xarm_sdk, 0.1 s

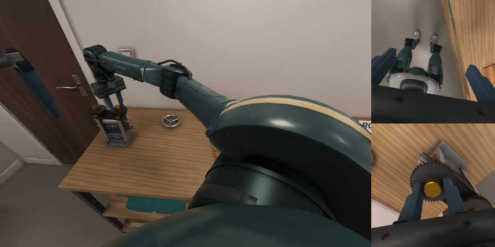R 623 -310 220, 1 -1 -100, 9 100 -1, 32. L 351 -32 445, 0 0 -100, 0 -100 0, 110. Base. Head -54 41. Camera 78 -68 573, 44 -61 -66, -81 -58 0
right.set_servo_cartesian([622.6, -310.2, 219.6, -179.4, 0.5, 174.6])
right.set_gripper_position(249)
left.set_servo_cartesian([350.8, -31.8, 444.7, 179.9, 0.0, 0.0])
left.set_gripper_position(850)
base.move(0.0, 0.0, 0.0)
head.move(-54.3, 41.4)

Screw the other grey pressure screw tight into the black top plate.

right.set_servo_cartesian([623.2, -311.0, 219.6, -179.4, 0.5, 163.1])
right.set_gripper_position(103)
left.set_servo_cartesian([350.9, -31.9, 444.4, 180.0, 0.0, 0.0])
base.move(-0.1, 0.0, 0.0)
